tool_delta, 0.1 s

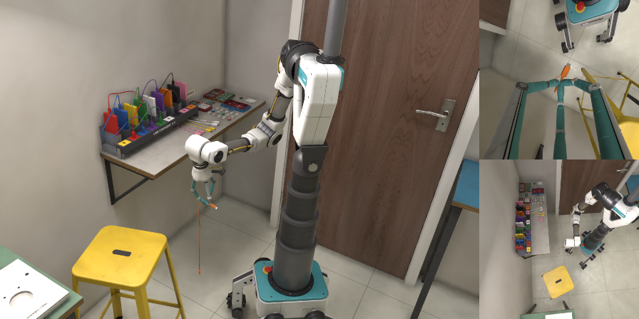R -94 1033 1354, 10 98 16, -60 19 -78, 1, tips 0 -6 201, 6 5 200, -3 6 199. Base. Camera 1737, 2 52 85, 100 -4 0

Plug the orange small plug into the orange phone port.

R500498490500500500499t500508497i493494497m504493497 B500500500
